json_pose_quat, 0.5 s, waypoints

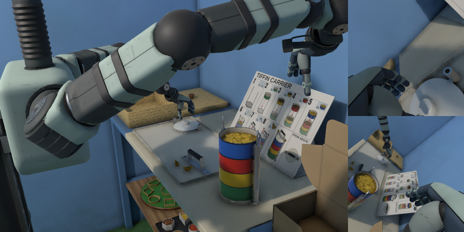R 598 -245 421, 6 15 -99, 31 94 16, 81, tips 13 -10 103, 18 89 104, 3 90 105, -11 90 102. L 624 545 68, 13 5 -99, -94 -32 -14, 56, tips 12 -5 105, 17 -73 105, 3 -73 105, -10 -74 102. Base. Camera 82 -872 654, 30 88 -36, 94 -34 -6
{"right": {"position": [0.598, -0.245, 0.421], "rotation": [0.016, 0.160, 0.984, 0.081], "gripper": 0.081, "thumb": [0.013, -0.010, 0.103], "index": [0.018, 0.089, 0.104], "middle": [0.003, 0.090, 0.105], "ring": [-0.011, 0.090, 0.102]}, "left": {"position": [0.624, 0.545, 0.068], "rotation": [0.059, -0.812, 0.580, -0.038], "gripper": 0.056, "thumb": [0.012, -0.005, 0.105], "index": [0.017, -0.073, 0.105], "middle": [0.003, -0.073, 0.105], "ring": [-0.010, -0.074, 0.102]}, "base": [0.000, 0.000, 0.000]}

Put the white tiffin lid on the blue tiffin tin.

{"right": {"position": [0.598, -0.244, 0.421], "rotation": [0.017, 0.162, 0.983, 0.082]}, "left": {"position": [0.622, 0.543, 0.032], "rotation": [0.059, -0.811, 0.580, -0.039], "gripper": 0.039, "thumb": [0.013, -0.013, 0.105], "index": [0.017, -0.064, 0.105], "middle": [0.003, -0.064, 0.105], "ring": [-0.010, -0.065, 0.102]}}
